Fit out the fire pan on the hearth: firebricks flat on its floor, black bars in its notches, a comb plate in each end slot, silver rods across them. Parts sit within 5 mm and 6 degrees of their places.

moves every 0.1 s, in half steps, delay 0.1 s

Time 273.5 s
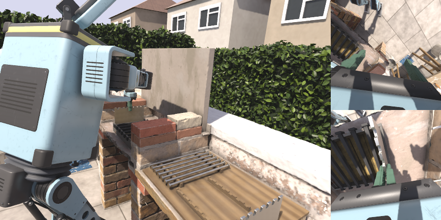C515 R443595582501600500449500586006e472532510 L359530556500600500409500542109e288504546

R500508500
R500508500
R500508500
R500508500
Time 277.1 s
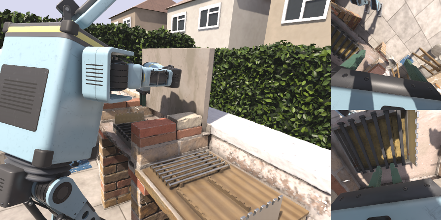C515 R472576557501600501449499586025e512523490 L359530556500600500409500542109e288504546

R585462406e580484410
R582468400497500501500e574486402
R578480395e566492395
R573490390e559496386
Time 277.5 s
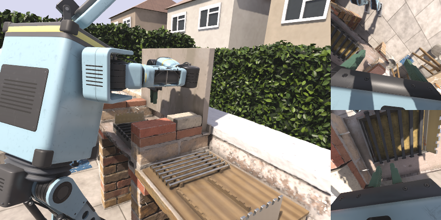C515 R489569536501600501449500586025e529521469 L359530556500600500409500542109e288504546

R571498386
R568500384
R567500386
R567502386
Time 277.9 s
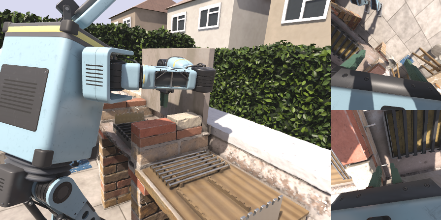C515 R504568512501600500449500586025e538521442 L359530556500600500409500542109e288504546

R567502386
R564502387
R562502386
R562504386
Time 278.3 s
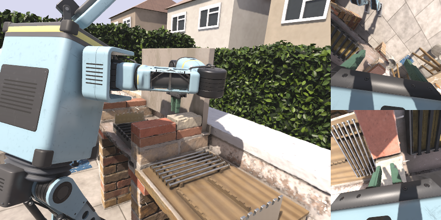C515 R519569487501600500449500586025e537519412 L359530556500600500409500542109e288504546

R558506385
R553510385e447490376
R551514381e436492384
R548516382e430494394
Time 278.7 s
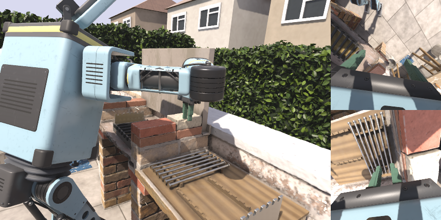C515 R531571462501600500449501586025e525517384 L359530556500600500409500542109e288504546

R546518381
R545518383
R543522379499500502500
R545518380e424496439
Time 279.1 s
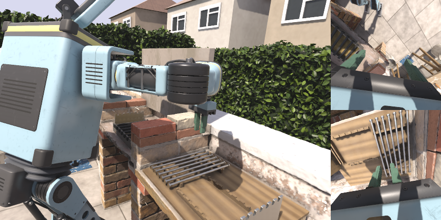C515 R540574439501600499449501586025e513515369 L359530556500600500409500542109e288504545

R545520380e430500450
R545520380e439500462
R547518379e446500469
R546520381e458502478
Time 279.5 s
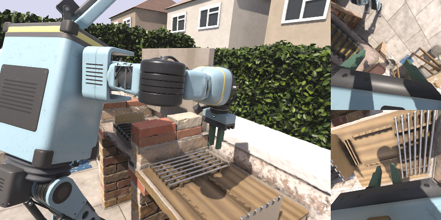C515 R551579409500600499449501586025e495515356 L359530556500600500409500542109e288504546

R546518381e466504483
R545520380e477506489
R545520380e486508492
R545520383e497510498
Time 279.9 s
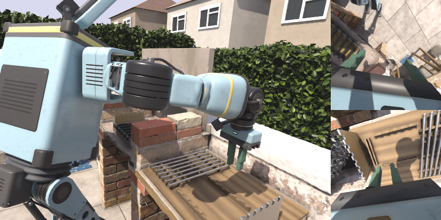C515 R560583382499600499449501586025e489516354 L359530556500600500409500542109e288504546

R542518392
R536518410
R525522441499500497500
R514528469
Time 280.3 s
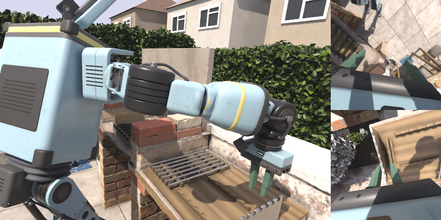C515 R567587363500600499449501586025e491519354 L359530556500600500409500542109e288504546

R506526490
R503518499
R501510503
hold
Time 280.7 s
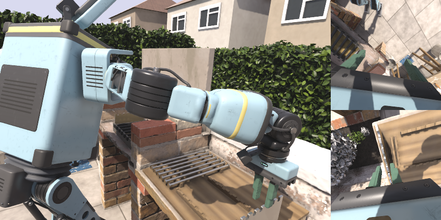C515 R568591361500600498449502586025e492520355 L359530556500600500409500542109e288504546

hold
hold
hold
R500512500
R500526500
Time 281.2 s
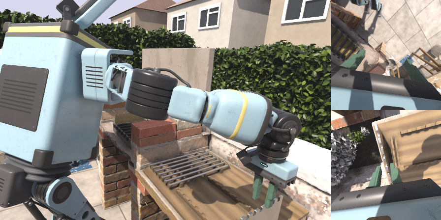C515 R568592362500600498449502586025e492520355 L359530556500600500409500542109e288504546

R500534500
R500534500
R500534500
R500530500
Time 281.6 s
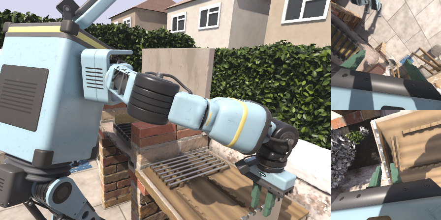C515 R568599361500600498449502586025e493523355 L359530556500600500409500542109e288504546

R502520501
R500514500
hold
hold
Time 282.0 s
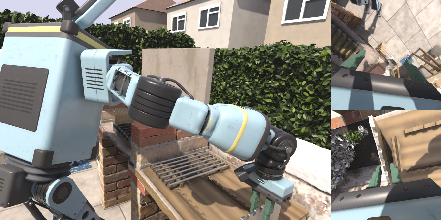C515 R568603361500600498449502586025e494525356 L359530556500600500409500542109e288504546

hold
R500500500500500500475
hold
hold
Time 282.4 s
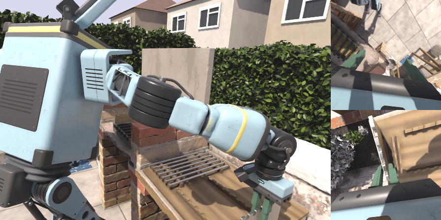C515 R568603361500600498449502586006e494525356 L359530556500600500409500542109e288504546

hold
hold
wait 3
R500478500
R499452502
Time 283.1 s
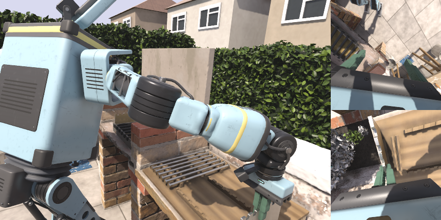C515 R568602361500600498449502586006e494524356 L359530556500600500409500542109e288504546

R495418509e489472491
R491394523e483464490
R479400552
R467422585
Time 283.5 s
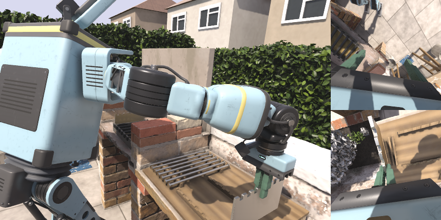C515 R566583367500600498449502586006e490517354 L359530555500600500409500542109e288504546

R461444607
R457456616
R455462620e510490506
R454462619501498503500e520496509
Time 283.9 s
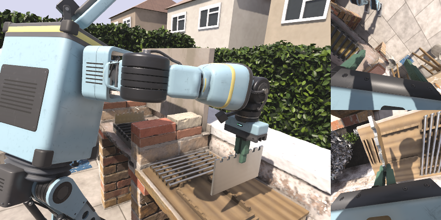C515 R558573388501600498449502586006e489512353 L359530556500600500409500542109e288504546

R455462620e530494515
R456464618e539492520
R455464620e548496526
R456462618e558498536
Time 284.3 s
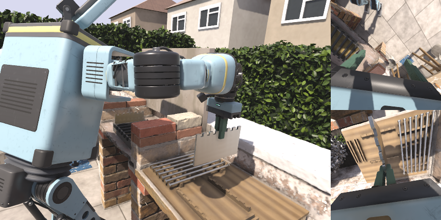C515 R547565417500600498449502586006e497510358 L359530556500600500409500542109e288504546

R456462618e568500547
R457462616500500500500e574506555
R459462617
R459464617
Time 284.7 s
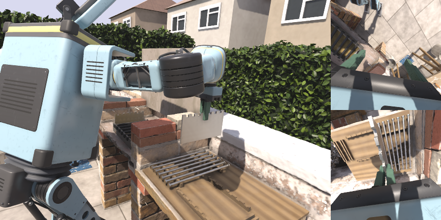C515 R538557443500600499449501586006e513511370 L359530556500600500409500542109e288504546

R457464616
R455466617
R452472618
R449476616
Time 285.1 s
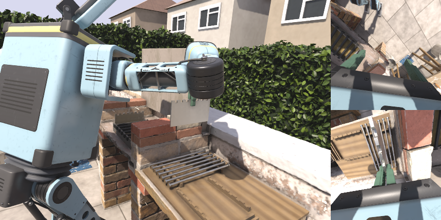C515 R528550468500600499449501586006e530515394 L359530556500600500409500542109e288504546

R444482616
R441486614e535520643
R436494613e521512639
R433502611e507504634
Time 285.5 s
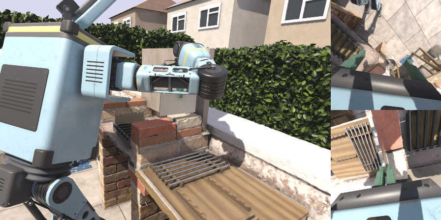C515 R517548490500600499449501586006e538519417 L359530556500600500409500542109e288504546

R426518603e497500621
R421534591e489494607
R418558568e486502584
R417580547e484522567
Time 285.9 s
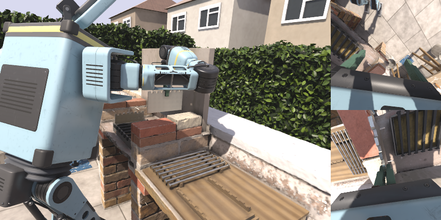C515 R501554511500600499449501586006e537519444 L359530556500600500409500542109e288504546

R422596526503500499500e484538551
R429606514e486548540
R450604506e488548525
R471592502e490542513
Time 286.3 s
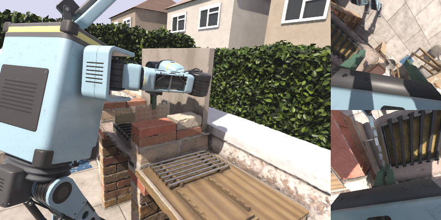C515 R484577517501600501449500586006e533529458 L359530556500600500409500542109e288504546

R488570500
R497550498
R501528498
R501516498
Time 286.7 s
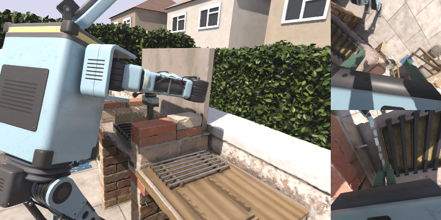C515 R482589517501600501449500586006e532534458 L359530556500600500409500542109e288504546

R500506500
hold
R500498500
hold
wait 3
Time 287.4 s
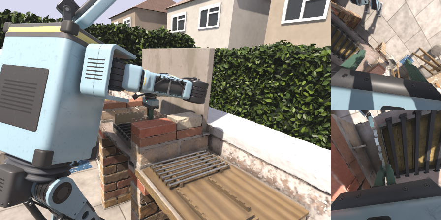C515 R482591517500600501449500586006e532535458 L359530556500600500409500542109e288504546

R500498500
R498500499502500497500
R498504499503500495500
R498508499502500497500
R498508499
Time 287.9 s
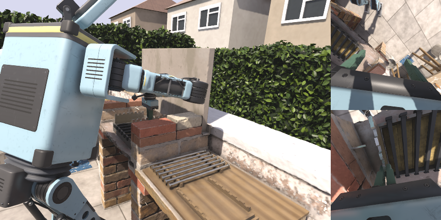C515 R482592517503600502449500586006e532535458 L359530556500600500409500542109e288504546

R497504498
R497502498
R500502500498500503500
R502504501497500505500
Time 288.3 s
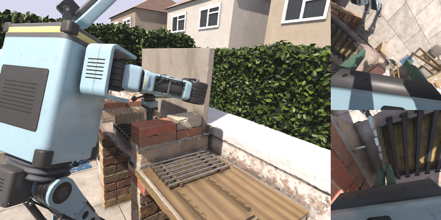C515 R481593517503600502449500586006e532536458 L359530556500600500409500542109e288504546

R504502500498500503500
R503504499
R503506499
R502508501
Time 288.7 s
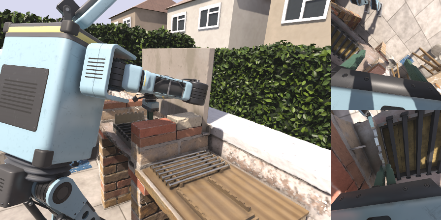C515 R482595517500600501449500586006e532537457 L359530556500600500409500542109e288504546

R502508501
R500508500
R498508499
R498508499
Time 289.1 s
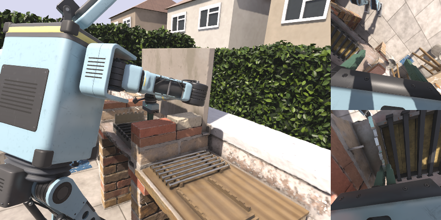C515 R482597517501600501449500586006e532538457 L359530556500600500409500542109e288504546

R500508500
R500508500
R500506500
R500506500
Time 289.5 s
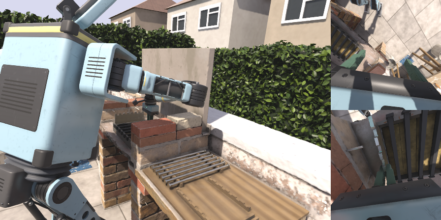C515 R482599517501600501449500586006e532539457 L359530556500600500409500542109e288504546

R499508502
R499508502
R500508500
R500508500
